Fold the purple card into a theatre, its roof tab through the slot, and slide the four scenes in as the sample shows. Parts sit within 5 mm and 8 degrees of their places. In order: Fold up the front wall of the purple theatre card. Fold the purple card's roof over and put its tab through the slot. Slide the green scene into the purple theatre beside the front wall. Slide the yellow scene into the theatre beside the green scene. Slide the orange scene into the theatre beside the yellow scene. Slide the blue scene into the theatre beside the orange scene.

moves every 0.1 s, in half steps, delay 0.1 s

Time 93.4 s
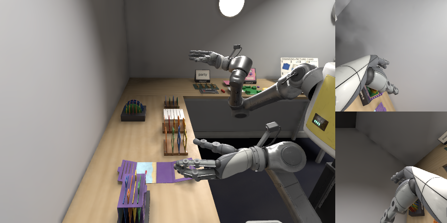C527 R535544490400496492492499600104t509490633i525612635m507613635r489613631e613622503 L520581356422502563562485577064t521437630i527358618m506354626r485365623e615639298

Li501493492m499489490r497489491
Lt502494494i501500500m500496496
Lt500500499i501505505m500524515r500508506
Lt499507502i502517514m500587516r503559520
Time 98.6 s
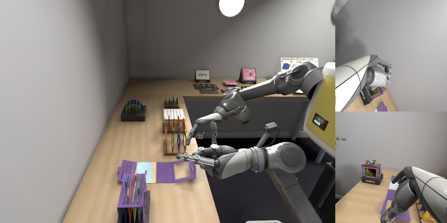C527 R537618406481583447402483508062t510496634i516602636m507547580r489543572e603607510 L520583357424505565564487575000t527415603i531386634m506457570r490460564e615638297

R504564498t501510500i500490500e530534494 L503530521483522493500
R503574499t501509500i500496500e534536492 L504534527478526493500
R503570499t501504500i500496500e533534490 L503536528477528492500
R503558499t500504500i500497500e528526490 L503538528478526490500
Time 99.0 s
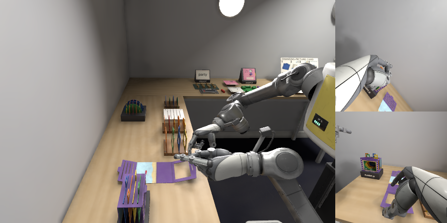C527 R537634406481583447402483508044t512509634i516592636m507547580r489543572e612616508 L521592364439520577577494563000t527415603i531386634m506457570r490460564e614633286

R503540499t501504500e519518493 L503538528478526490500
R503522499t500507500i500493500m500500499r500500499e511510495 L503538528477528492500
R503510499t500499500i500499500m500499500e502506497 L503538528477528492500
Rt500501500m500500501e498502499 L503538528478528490500
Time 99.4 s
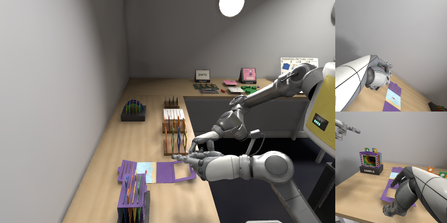C527 R537640406481583447402483508037t513514634i516586636m507547580r489543571e615618507 L522600370454535582587497549000t527415603i531386634m506457570r490460564e611627279

Rt500499500m500500501 L503540528478528490500
Rr500500501 L502542530478528490500e464450474
L503548531477528492500e463452480
L503554531477528492500e463456487
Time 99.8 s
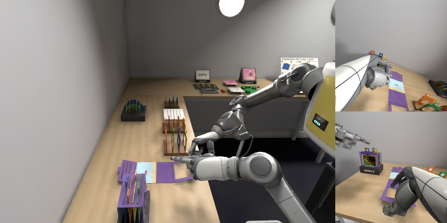C527 R537640406481583447402483508038t512513634i516588636m507547581r489543571e615619507 L523610376474551582595498531000t527415603i531386634m506457570r490460564e604618273

L503562531478528490500e462462496
L501568532478528490500e460464502
L502576533477528492500e460470510
L502580533478526493500e462474518
